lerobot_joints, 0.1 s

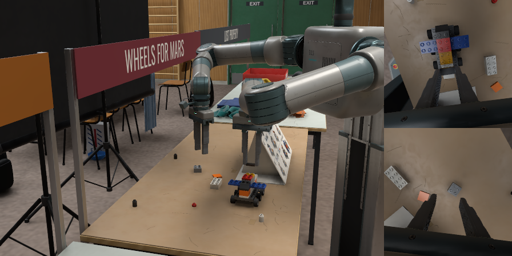R joints 82 61 -103 127 -105 77 -119, 455 -310 101, 0 0 -100, 13 -99 0, 52. L joints 79 9 -98 125 75 -89 -13, 369 -41 125, 0 1 -100, 77 -64 0, 31. Torso joints 733. Base. Camera 1033 1216 623, -32 -91 -26, -94 34 -1
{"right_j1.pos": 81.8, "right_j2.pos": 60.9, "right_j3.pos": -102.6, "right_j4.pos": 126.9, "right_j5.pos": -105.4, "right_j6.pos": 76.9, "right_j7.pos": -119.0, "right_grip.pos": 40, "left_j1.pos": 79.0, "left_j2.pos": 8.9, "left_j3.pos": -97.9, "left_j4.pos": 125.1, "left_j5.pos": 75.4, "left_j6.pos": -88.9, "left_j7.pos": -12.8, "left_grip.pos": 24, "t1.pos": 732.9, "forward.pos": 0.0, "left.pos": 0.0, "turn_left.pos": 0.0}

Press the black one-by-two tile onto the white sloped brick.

{"right_j1.pos": 81.8, "right_j2.pos": 60.9, "right_j3.pos": -102.6, "right_j4.pos": 127.0, "right_j5.pos": -105.4, "right_j6.pos": 76.9, "right_j7.pos": -119.0, "right_grip.pos": 40, "left_j1.pos": 77.6, "left_j2.pos": 8.6, "left_j3.pos": -99.2, "left_j4.pos": 124.7, "left_j5.pos": 73.3, "left_j6.pos": -88.3, "left_j7.pos": -12.7, "left_grip.pos": 0, "t1.pos": 733.0, "forward.pos": 0.0, "left.pos": 0.0, "turn_left.pos": 0.0}
